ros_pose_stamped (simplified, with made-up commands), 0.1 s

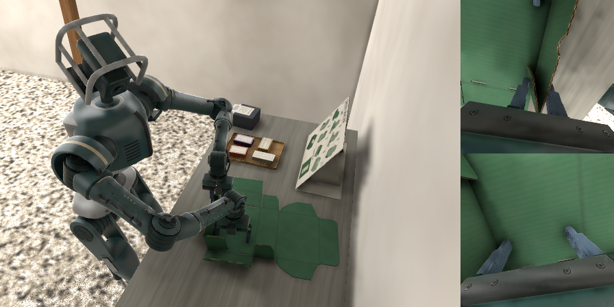R 471 -38 16, -1 10 -100, 100 8 0, 100. L 375 87 55, 0 -1 -100, -100 -8 0, 30. Base. Camera 678 -942 1136, -19 76 -62, 97 26 2
right_pose: {position: {x: 0.4712, y: -0.0383, z: 0.0156}, orientation: {x: -0.677, y: -0.734, z: -0.034, w: 0.036}}
right_gripper: {position: 0.1004}
left_pose: {position: {x: 0.3748, y: 0.0867, z: 0.0552}, orientation: {x: 0.736, y: -0.677, z: 0.002, w: 0.003}}
left_gripper: {position: 0.0300}
base: {forward: 0.0000, left: 0.0000, turn_left: 0.000}

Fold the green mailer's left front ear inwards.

right_pose: {position: {x: 0.4713, y: -0.0387, z: 0.0047}, orientation: {x: -0.678, y: -0.733, z: -0.037, w: 0.036}}
right_gripper: {position: 0.1003}
left_pose: {position: {x: 0.3795, y: 0.0890, z: 0.0810}, orientation: {x: 0.736, y: -0.677, z: 0.001, w: 0.004}}
left_gripper: {position: 0.0298}
base: {forward: 0.0000, left: 0.0002, turn_left: 0.000}
